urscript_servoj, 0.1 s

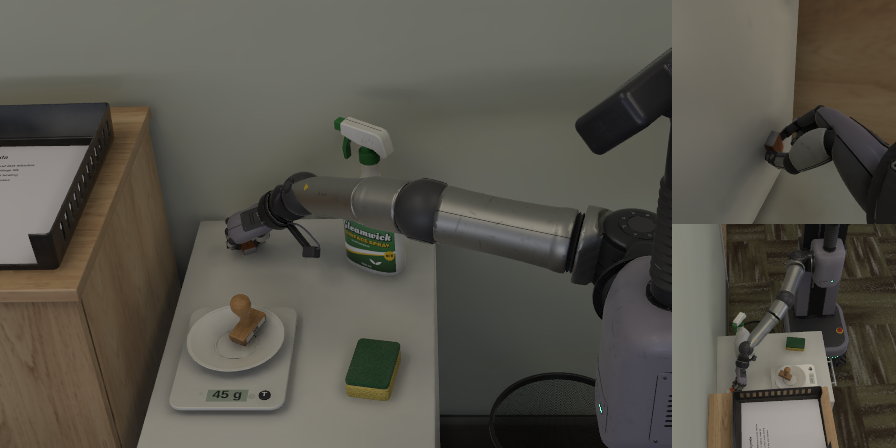R joints 96 15 -49 44 -80 28 67, 653 -510 12, 16 -58 -80, 96 28 0, 9, tips 13 23 104, 13 54 105, 5 37 60, -8 34 53. Torso joints 480. Camera 310 984 1158, 10 -80 -59, -99 -7 -7
servoj([1.6779, 0.2630, -0.8483, 0.7711, -1.3961, 0.4828, 1.1682])
rq_move(226)
set_thumb([0.013, 0.023, 0.104])
set_index([0.013, 0.054, 0.105])
set_middle([0.005, 0.037, 0.060])
set_ring([-0.008, 0.034, 0.053])
set_torso([0.480])

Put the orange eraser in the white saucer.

servoj([1.7458, 0.2295, -0.8580, 0.8499, -1.3886, 0.4915, 1.1333])
rq_move(255)
set_thumb([0.013, 0.028, 0.103])
set_index([0.014, 0.049, 0.104])
set_middle([0.005, 0.037, 0.058])
set_ring([-0.008, 0.034, 0.051])
